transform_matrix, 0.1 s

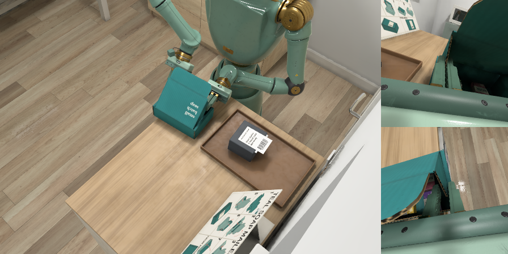R 508 -53 903, 72 5 -70, 5 -100 -2, 16. L 500 138 906, 99 14 1, 14 -99 6, 2. Base. Camera 1219 616 2061, -43 -34 -84, -64 77 2
right matrix: 0.696 0.054 0.716 0.508 0.025 -0.998 0.052 -0.053 0.717 -0.018 -0.696 0.903; gripper: 0.016
left matrix: -0.019 0.141 0.990 0.500 0.059 -0.988 0.142 0.138 0.998 0.061 0.010 0.906; gripper: 0.002
base: 0.000 0.000 0.000

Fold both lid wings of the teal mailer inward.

right matrix: 0.697 0.054 0.715 0.507 0.023 -0.998 0.052 -0.053 0.717 -0.020 -0.697 0.904; gripper: 0.015
left matrix: -0.015 0.146 0.989 0.501 0.060 -0.987 0.147 0.138 0.998 0.062 0.006 0.905; gripper: 0.000
